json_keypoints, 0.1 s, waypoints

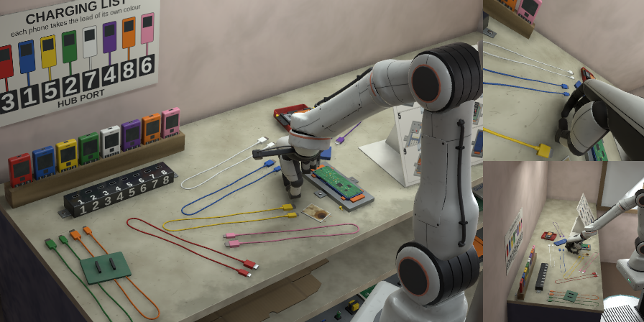R 488 -272 -2, -10 -9 -99, 63 -77 1, 0, tips 25 54 154, 27 78 155, 9 64 92, -14 60 82, -31 59 74. Camera -144 1156 1139, 39 -72 -57, -85 -52 8
{"arm": {"points": [499.9, -260.7, 116.9, 481.5, -264.2, -2.0, 494.2, -279.7, -1.9], "thumb": [24.9, 53.9, 154.2], "index": [26.7, 78.5, 155.3], "middle": [9.4, 63.6, 91.5], "ring": [-14.4, 59.6, 81.9], "little": [-30.8, 58.6, 73.9]}}

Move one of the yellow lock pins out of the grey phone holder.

{"arm": {"points": [499.7, -261.1, 116.8, 478.3, -261.1, -2.2, 496.8, -283.8, -1.9], "thumb": [24.9, 44.9, 155.2], "index": [25.2, 89.1, 157.2], "middle": [9.4, 60.3, 98.0], "ring": [-14.3, 58.3, 87.4], "little": [-30.0, 55.3, 79.4]}}
